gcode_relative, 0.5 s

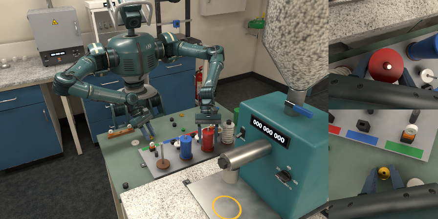R 426 -78 22, 43 25 -87, 51 -86 0, 29. L 640 117 69, 43 -24 -87, -49 -87 0, 57. Base. Camera 1327 -368 709, -80 33 -50, 41 91 -5

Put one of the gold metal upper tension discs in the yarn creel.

T1 G91 G1 X51.2 Y29.6 Z50.0 A0.0 B0.0 C0.0 S0.0
T2 G91 G1 X-1.0 Y0.8 Z27.3 A-0.2 B-0.2 C0.0 S64.2
